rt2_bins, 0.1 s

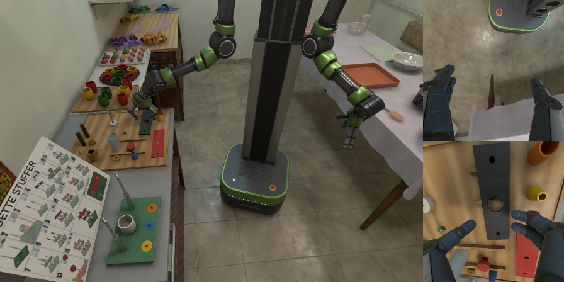R 324 -603 55, 3 -14 -99, -36 92 -14, 57, tips 0 -38 136, 12 37 137, -12 37 137. L 170 390 24, 0 0 -100, -100 0 0, 126, tips 0 75 145, 12 -74 147, -12 -74 147. Base. Camera 1126 -5 809, -68 -20 -70, -27 96 -2

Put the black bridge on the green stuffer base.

0 128 128 122 128 128 128 139 128 128 128 128 128 128 128 128 128 128 128 128 128 128 128 0 128 128 128 128 128 128 128 128 128 128 128 128
